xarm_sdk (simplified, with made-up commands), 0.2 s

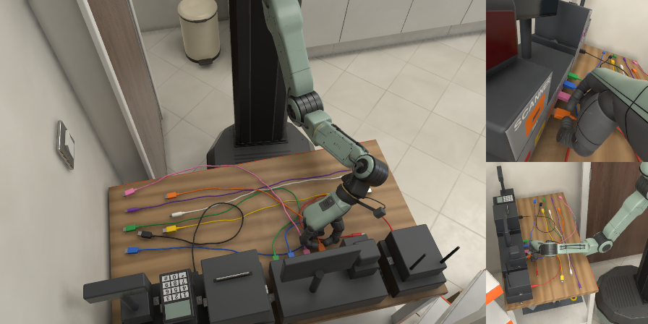R 745 58 23, 37 -3 -93, 9 -99 6, 4, tips 22 39 128, 24 70 130, 8 54 76, -13 52 67. Base. Camera 1149 -177 1108, -55 4 -84, 9 100 -2
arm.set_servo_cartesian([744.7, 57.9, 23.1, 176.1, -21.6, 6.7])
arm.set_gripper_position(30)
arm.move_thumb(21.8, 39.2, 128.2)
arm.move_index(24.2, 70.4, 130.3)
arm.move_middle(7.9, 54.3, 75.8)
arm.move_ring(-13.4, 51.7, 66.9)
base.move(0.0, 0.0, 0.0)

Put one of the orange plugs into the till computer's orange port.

arm.set_servo_cartesian([748.9, 58.5, 23.0, 176.1, -21.7, 6.7])
arm.set_gripper_position(0)
arm.move_thumb(22.7, 44.7, 125.6)
arm.move_index(25.1, 64.6, 127.5)
arm.move_middle(7.9, 54.3, 75.9)
arm.move_ring(-13.5, 51.7, 66.8)
base.move(0.1, 0.0, 0.0)
